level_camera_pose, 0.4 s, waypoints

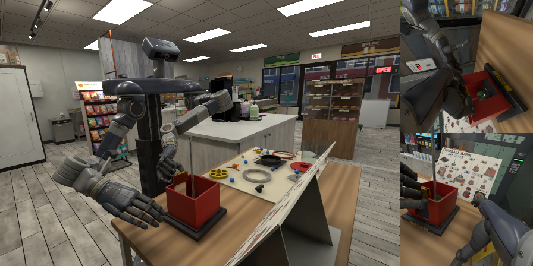R -169 339 467, 46 85 25, 78 -26 -57, 96, tips 15 -33 110, 21 126 110, 4 127 112, -12 127 108, -30 122 87. L -85 301 581, 64 58 -51, 63 0 78, 16, tips 18 -25 107, 18 -67 108, 6 -45 62, -10 -43 56, -22 -42 51. Base. Camera 1314, -1 22 98, 100 4 0
R458585367546585525578474443096t500500500i500500500m500500500r500500500l500500500 L479575395564558449563500578016t500500500i500500500m500500500r500500500l500500500 B500500500

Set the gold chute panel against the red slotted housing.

Rt499499499l500501500 L479576395564558449563500578001t499491496i501510495l501501500
